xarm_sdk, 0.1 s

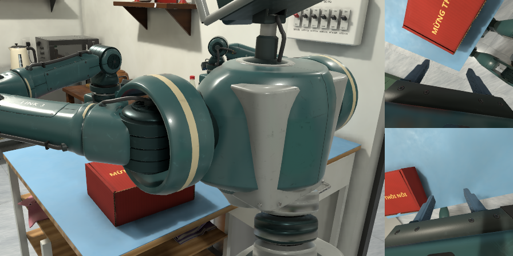R 459 -297 232, 1 1 -100, -3 -100 -1, 70. L 381 136 234, 3 0 -100, -98 -19 -3, 90. Base. Camera -368 501 570, 72 -61 -33, -64 -77 3
right.set_servo_cartesian([458.7, -297.1, 232.2, -179.6, -0.3, -1.7])
right.set_gripper_position(538)
left.set_servo_cartesian([381.0, 135.5, 234.2, -178.5, -0.2, -78.8])
left.set_gripper_position(694)
base.move(0.0, 0.0, 0.0)

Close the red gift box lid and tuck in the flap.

right.set_servo_cartesian([458.7, -297.0, 232.7, -179.6, -0.3, -1.7])
left.set_servo_cartesian([380.4, 169.8, 243.1, -179.0, 0.0, -74.4])
